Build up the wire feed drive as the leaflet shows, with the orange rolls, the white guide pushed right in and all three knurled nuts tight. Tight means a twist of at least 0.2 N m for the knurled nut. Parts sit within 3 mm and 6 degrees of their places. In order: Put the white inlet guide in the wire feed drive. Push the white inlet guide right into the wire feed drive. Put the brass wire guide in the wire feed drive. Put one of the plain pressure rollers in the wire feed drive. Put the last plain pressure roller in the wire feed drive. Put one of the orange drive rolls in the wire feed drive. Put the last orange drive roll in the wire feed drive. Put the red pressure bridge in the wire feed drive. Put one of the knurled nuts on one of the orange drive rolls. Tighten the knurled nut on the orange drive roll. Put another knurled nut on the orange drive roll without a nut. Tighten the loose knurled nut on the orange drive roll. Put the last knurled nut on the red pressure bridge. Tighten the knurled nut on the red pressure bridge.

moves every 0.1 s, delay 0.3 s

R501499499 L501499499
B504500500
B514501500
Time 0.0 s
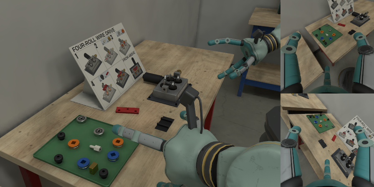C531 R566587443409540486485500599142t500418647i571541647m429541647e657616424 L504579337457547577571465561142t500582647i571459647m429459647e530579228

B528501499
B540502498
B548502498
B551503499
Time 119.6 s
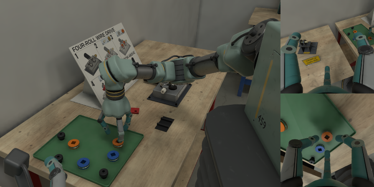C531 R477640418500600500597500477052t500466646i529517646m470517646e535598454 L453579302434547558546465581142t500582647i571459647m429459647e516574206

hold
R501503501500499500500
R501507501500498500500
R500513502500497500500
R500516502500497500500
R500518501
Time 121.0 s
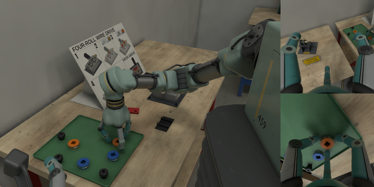C531 R477649419501600500598499481052t500467646i529517646m470517646e538605450 L452579302434547558546465581142t500582647i571459647m429459647e516574206

Rt500504497i494496497m507496497
Rt500509495i489494494m513493494
Rt500511496i487493494m514492494
Rt500509497
Rt500510496i486492494m514492493
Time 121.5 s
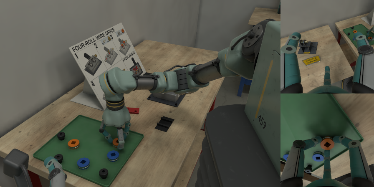C531 R477650419500600500598499480038t500474646i523513646m476514646e538606450 L452579302434547558546465581142t500582647i571459647m429459647e516574206

Rt500508497i488494495m512493495
hold
R501497499
R501490500
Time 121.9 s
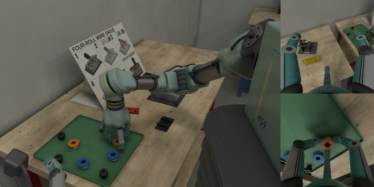C531 R477650419500600500598499480034t500476645i522512645m477513646e538606450 L452579302434547558546465581142t500582647i571459647m429459647e516574206

R501480500e494490505
R502464502501502502500
R506451505502505505500
R515442518504511511500t500509496i488493495m514493494
R526441532505518515500t500511496i486492494m516492493e531457541
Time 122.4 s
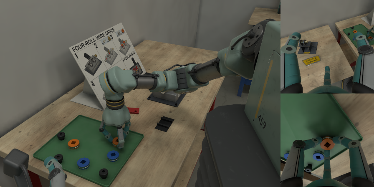C531 R477648419500600500598500480034t500476645i522512645m477513646e538605451 L452579302434547558546465581142t500582647i571459647m429459647e516574206

R538450548506527518500t500513495i484491493m518491492e555458545
R545462558507534519500i483490492m518490492
R546476559506536518500e574445541
R542485555506535516500i482490492e566426537
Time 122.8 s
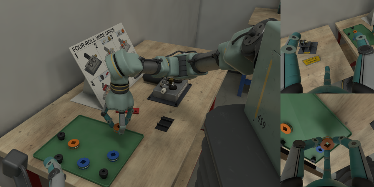C531 R479633423492600504596509472034t500476645i522512645m477513646e540594459 L452579302434547558546465581142t500582647i571459647m429459647e516574206

R537491551505532514500e552399531
R533494547505529512500e533379521
R532496545503527510500e519376509
R533496545502527509500e509391497
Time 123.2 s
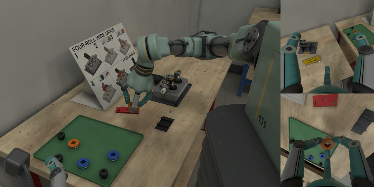C531 R493624441477596516576528442034t500476645i522512645m478513646e562578473 L453579302434547558546465581142t500582647i571459647m429459647e516574206

R539496552500531509500
R545497560499537510500
R550497568495541508500
R552498571491543504500
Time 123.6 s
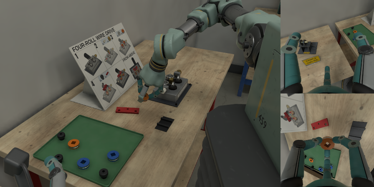C531 R502623456472592528551539424034t500476645i522512645m477513646e571543478 L452579302434547558546465582142t500582647i571459647m429459647e516574206

R549498569486540500500e517460486
R544497563483535497500e510470488
R538497557481530496500e505481492
R531499549480524495500e506499499
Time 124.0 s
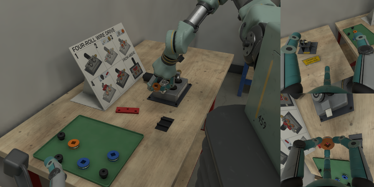C531 R516623475478591535514539409034t500476645i522512645m477513646e576521473 L452579302434547558546465581142t500582647i571459647m429459647e516574206

R525502542479519494500e511519507
R521506535478514494500e514535512
R516512523481510495500e509538513
R510517513486506497500
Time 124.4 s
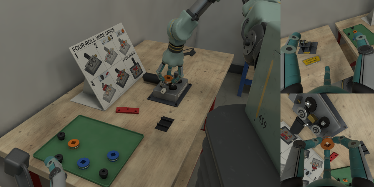C531 R529624493492597523483521404034t500476645i522512645m477513646e579513470 L452579302434547558546465581142t500582647i571459647m429459647e516574206

R505515505
hold
hold
hold
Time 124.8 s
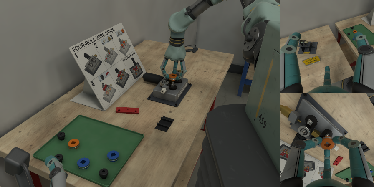C531 R535627502499600503471503404034t500476645i522512646m477513646e583523473 L453579302434547558546465581142t500582647i571459647m429459647e516574206

hold
Ri482491491m518491491
hold
hold
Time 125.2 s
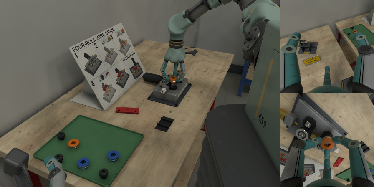C531 R535630502500600500469500405034t500476645i522512646m477513646e582526474 L452579302434547558546465581142t500582647i571459647m429459647e516574206

hold
hold
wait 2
R501499499499500501500
R501500500499501501500
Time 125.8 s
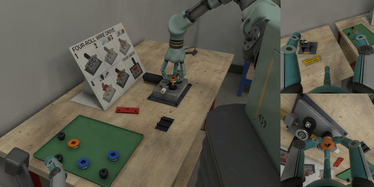C531 R535630503500600500470500405034t500476645i522512645m478513645e582526474 L452579302434547558546465582142t500582647i571459647m429459647e516574206

R501502500
R501503499499501501500
R501505499
R501505499
R501506499
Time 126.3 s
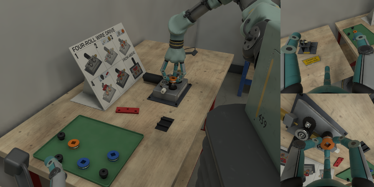C531 R535630503499600500469499405034t500476645i522512645m478513645e582526474 L452579302434547558546465582142t500582647i571459647m429459647e516574206

R501506499
R501506499
R501506499
R501505499
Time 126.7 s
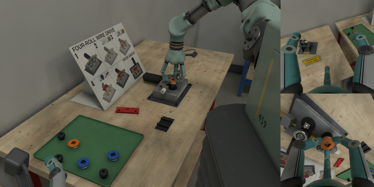C531 R535632503499600499469499405034t500476645i522512645m478513645e582528475 L452579302434547558546465582142t500582647i571459647m429459647e516574206

R502505499
R502506499
R502506499
R501506498
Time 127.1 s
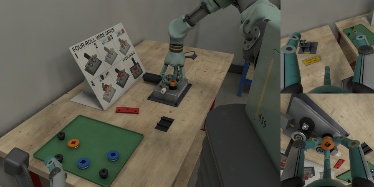C531 R535635503499600499469498405034t500476645i522512645m478513645e581529475 L452579302434547558546465582142t500582647i571459647m429459647e516574206

R501506499
hold
R501503499
hold
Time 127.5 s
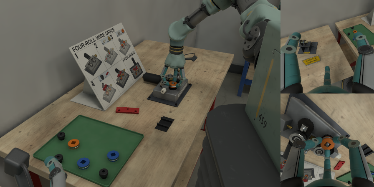C531 R535637503499600499469499405034t500476645i522512645m478513645e581531476 L453579302434547558546465582142t500582647i571459647m429459647e516574206

R501498499
hold
hold
hold
hold
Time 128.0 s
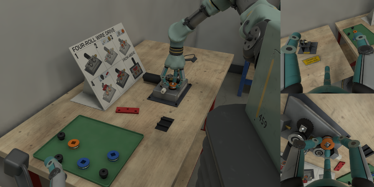C531 R535638503499600499469499405034t500476645i522512645m478513645e581532476 L452579302434547558546465582142t500582647i571459647m429459647e516574206

hold
R501499499t500507497i489495495m510495496
Rt500501500i499499500m501499500
Rt500499500i501501500m499501500
R501498499t500498500i502501500m498501500
R501491499
R499482498i499500500m500499500
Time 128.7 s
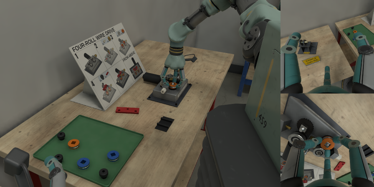C531 R535638503499600499469499405035t500476646i522512646m477513646e581531476 L452579302434547558546465582142t500582647i571459647m429459647e516574206

R495468493503500501500t500494500i504502500m495502500
R488461485507499503500t500493501i505503501m494503501
R479464474513498505500m495502501
R470473464518497508500i503502501e490465490
